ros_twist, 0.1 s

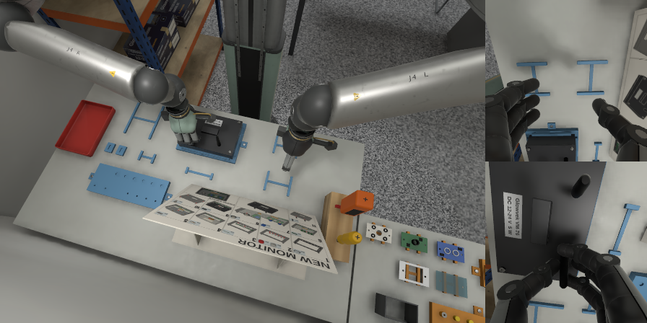R 324 -97 85, -1 1 -100, 97 24 0, 13, tips 0 -17 145, 23 -1 143, 0 14 147, -23 1 143. L 330 226 130, -1 0 -100, 99 -11 -1, 69, tips 0 44 145, 23 -43 147, 0 -43 147, -23 -43 147. Base. Camera 621 170 789, -33 -11 -94, -26 96 -2

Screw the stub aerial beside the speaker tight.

right_twist: {linear: {x: 0.000, y: 0.000, z: 0.000}, angular: {x: 0.00, y: 0.00, z: 0.00}}
right_gripper: {position: 0.022}
right_thumb: {thumb_x: 0.000, thumb_y: -0.016, thumb_z: -0.001}
right_index: {index_x: 0.000, index_y: 0.058, index_z: 0.009}
right_middle: {middle_x: 0.000, middle_y: -0.021, middle_z: 0.000}
right_ring: {ring_x: 0.000, ring_y: 0.028, ring_z: 0.010}
left_twist: {linear: {x: 0.000, y: 0.000, z: 0.000}, angular: {x: 0.00, y: 0.00, z: 0.00}}
left_gripper: {position: 0.069}
left_thumb: {thumb_x: 0.000, thumb_y: 0.000, thumb_z: 0.000}
left_index: {index_x: 0.000, index_y: 0.000, index_z: 0.000}
left_middle: {middle_x: 0.000, middle_y: 0.000, middle_z: 0.000}
left_ring: {ring_x: 0.000, ring_y: 0.000, ring_z: 0.000}
cmd_vel: {linear: {x: 0.000, y: 0.000}, angular: {z: 0.00}}
